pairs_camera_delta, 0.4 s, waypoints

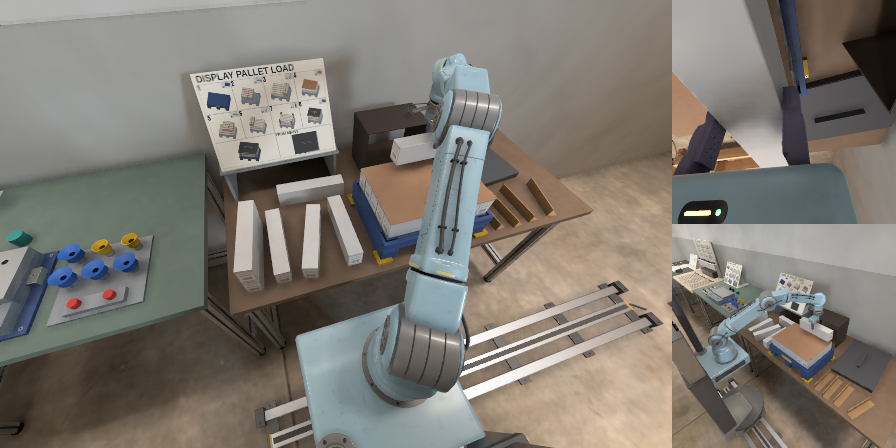R 311 -299 856, -1 58 81, -29 -78 55, 49. Base. Camera 771, 0 -60 -80

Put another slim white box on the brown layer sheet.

position x=-1 y=+15 z=+24 rotation rx=-0.1 ry=+0.0 rz=+0.0 grip=-10 | base forward=+0 left=+0 turn_left=+0.0
